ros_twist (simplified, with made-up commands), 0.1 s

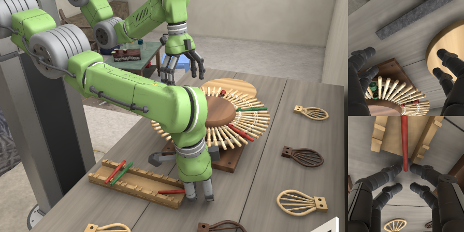R 665 -127 21, 0 26 -96, -56 80 22, 12, tips 18 -14 146, 18 14 146, -18 14 147, -18 -14 146. L 415 191 105, 15 -5 -99, 29 96 0, 99, tips 18 58 147, 18 -57 147, -18 -58 147, -18 57 146. Base. Camera 929 -579 537, -50 69 -52, 82 57 -4

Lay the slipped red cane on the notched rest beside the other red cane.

right_twist: {linear: {x: 0.000, y: 0.000, z: 0.000}, angular: {x: 0.00, y: 0.00, z: 0.00}}
right_gripper: {position: 0.004}
right_thumb: {thumb_x: 0.000, thumb_y: 0.020, thumb_z: 0.000}
right_index: {index_x: 0.000, index_y: -0.020, index_z: 0.000}
right_middle: {middle_x: 0.000, middle_y: -0.020, middle_z: 0.000}
right_ring: {ring_x: 0.000, ring_y: 0.020, ring_z: 0.000}
left_twist: {linear: {x: 0.000, y: 0.000, z: 0.000}, angular: {x: 0.00, y: 0.00, z: 0.00}}
left_gripper: {position: 0.099}
left_thumb: {thumb_x: 0.000, thumb_y: 0.000, thumb_z: 0.000}
left_index: {index_x: 0.000, index_y: 0.000, index_z: 0.000}
left_middle: {middle_x: 0.000, middle_y: 0.000, middle_z: 0.000}
left_ring: {ring_x: 0.000, ring_y: 0.000, ring_z: 0.000}
cmd_vel: {linear: {x: 0.000, y: 0.000}, angular: {z: 0.00}}
